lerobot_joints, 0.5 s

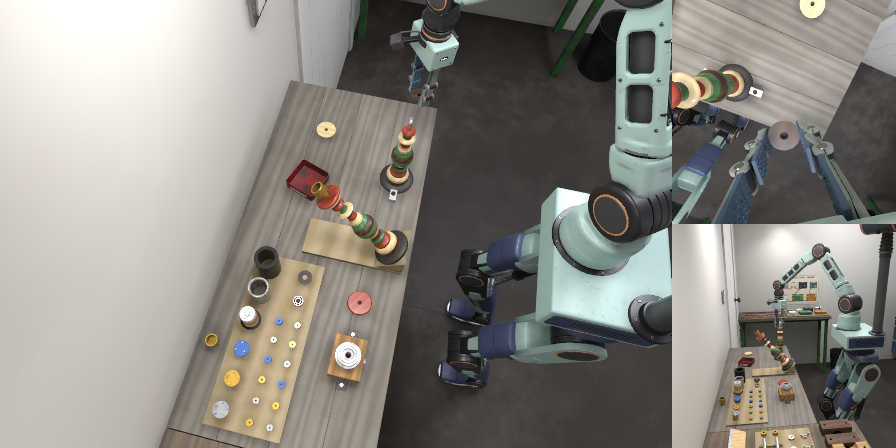R joints 55 32 19 100 -13 49 -68, 412 -327 202, 1 0 -100, 60 -80 1, 37. Torso joints 403. Base. Camera 443 466 1077, 9 -42 -91, -97 -23 1
{"j1.pos": 54.8, "j2.pos": 32.4, "j3.pos": 18.5, "j4.pos": 100.3, "j5.pos": -12.9, "j6.pos": 48.9, "j7.pos": -67.5, "grip.pos": 27, "t1.pos": 402.8, "forward.pos": 0.0, "left.pos": 0.0, "turn_left.pos": 0.0}

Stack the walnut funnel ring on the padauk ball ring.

{"j1.pos": 51.2, "j2.pos": 19.0, "j3.pos": 22.1, "j4.pos": 103.1, "j5.pos": -7.9, "j6.pos": 59.4, "j7.pos": -63.3, "grip.pos": 19, "t1.pos": 402.8, "forward.pos": 0.0, "left.pos": -0.1, "turn_left.pos": 0.0}
